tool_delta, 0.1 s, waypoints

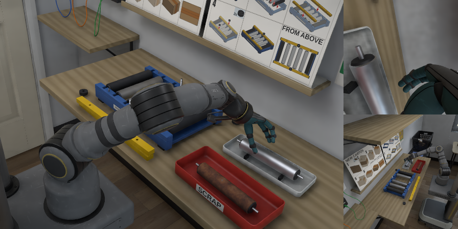R 301 696 892, 39 83 -40, 72 0 70, 63, tips 13 2 105, 17 78 106, 4 77 105. Base. Camera 766, 3 56 83, 100 -5 0

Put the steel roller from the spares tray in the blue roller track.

R500503530500500500491t500505500i500496500m500493500 B500500500
